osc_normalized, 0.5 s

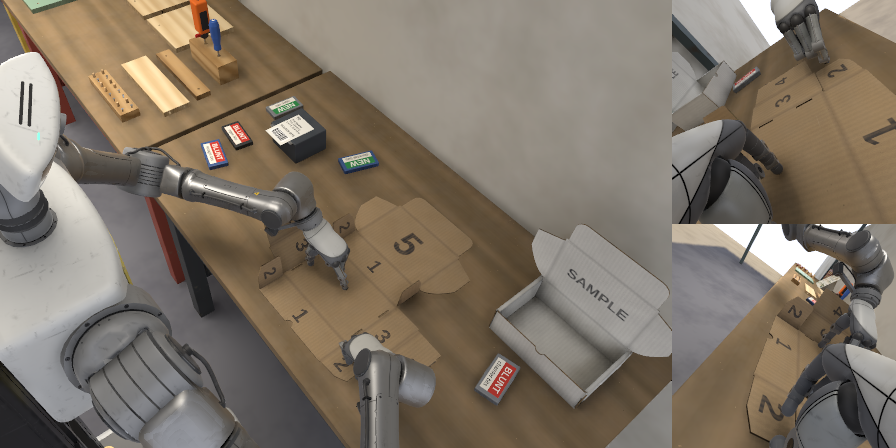R 453 -209 21, 1 15 -99, 12 98 15, 11, tips 17 32 122, 18 70 124, 7 47 80, -11 43 72. L 557 21 17, 1 -2 -100, -28 96 -2, 64, tips 9 5 133, 16 -102 136, 7 -48 71, -11 -45 63. Base. Camera 61 -603 1176, 41 49 -77, 79 -61 3

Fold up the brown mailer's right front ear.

[-0.002, 0.029, -0.104, 0.000, 0.000, 0.000, 0.79, 0.000, 0.000, 0.000, 0.000, 0.000, 0.000, 0.000, 0.000, 0.000, 0.000, 0.000, 0.000, 0.000, 0.000, 0.000, 0.000, 0.000, 0.000, 0.05, -0.006, 0.020, -0.001, -0.006, -0.026, -0.001, 0.000, 0.000, 0.007, 0.000, -0.001, 0.001, 0.000, 0.000, 0.000]
